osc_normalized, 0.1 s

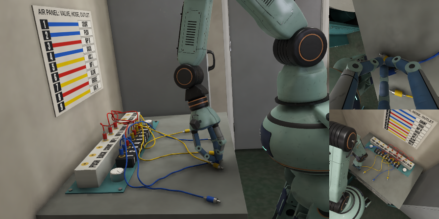R 269 180 891, -26 23 -94, 70 -62 -34, 5, tips 0 -10 146, 9 5 146, -9 5 146. Base. Camera 253 1000 1271, 18 -95 -26, -98 -16 -11

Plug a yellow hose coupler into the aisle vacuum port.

[0.000, 0.000, -0.025, 0.000, 0.000, 0.000, 0.92, 0.000, 0.000, 0.000, 0.000, 0.000, 0.000, 0.000, 0.000, 0.000, 0.000, 0.000, 0.000]
